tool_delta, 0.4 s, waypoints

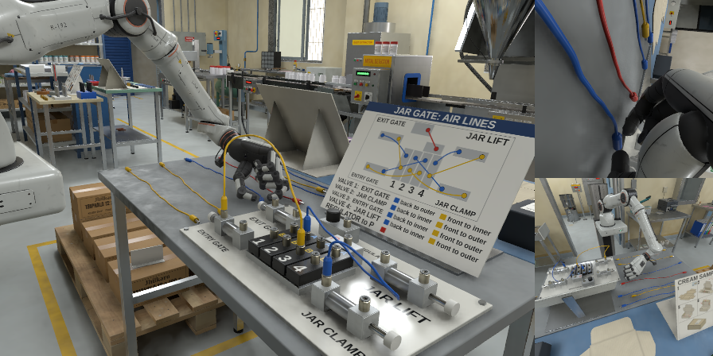R -7 377 1035, 6 57 -82, 100 0 7, 11, tips 24 43 155, 25 90 156, 9 61 105, -14 57 94, -30 55 84. Base. Camera 390, 1 29 96, 100 -2 0

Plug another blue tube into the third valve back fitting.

R508500505500500500499t500499500i500500500m500500500r500500500l500500500 B500500500
